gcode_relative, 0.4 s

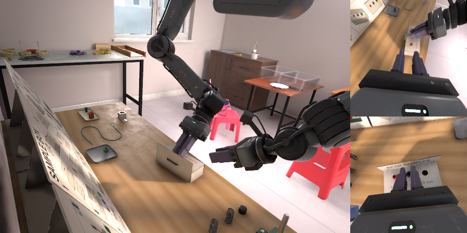R 349 2 867, 73 0 -68, -1 -100 0, 15. L 365 151 938, 1 -83 -56, -100 -1 -1, 24. Base. Camera 861 403 1285, -70 -59 -41, -68 73 9

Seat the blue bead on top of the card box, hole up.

T1 G91 G1 X1.2 Y-0.1 Z-6.3 A0.0 B0.0 C0.0 S8.6
